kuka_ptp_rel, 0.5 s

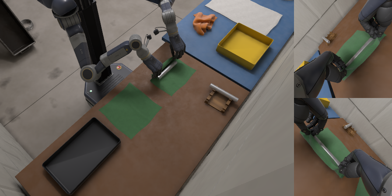R joints 19 54 -60 95 27 -88 37, 540 -32 909, 1 0 -100, 97 24 1, 0, tips 14 40 125, 22 49 125, 3 48 126, -12 47 122, -27 49 109. L joints 43 63 -73 99 46 -77 29, 544 142 909, -1 0 -100, -96 29 1, 0, tips 16 -42 122, 21 -55 124, 4 -55 124, -12 -53 121, -28 -55 109. Torso joints 533. Base. Camera 998 -641 1910, -33 39 -86, 75 66 0

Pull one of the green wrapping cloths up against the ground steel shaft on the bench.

R: PTP_REL {A1 -1.76, A2 1.43, A3 1.18, A4 -8.00, A5 0.75, A6 5.29, A7 -2.96}
L: PTP_REL {A1 -3.79, A2 0.76, A3 0.54, A4 -8.42, A5 0.40, A6 4.26, A7 -2.91}
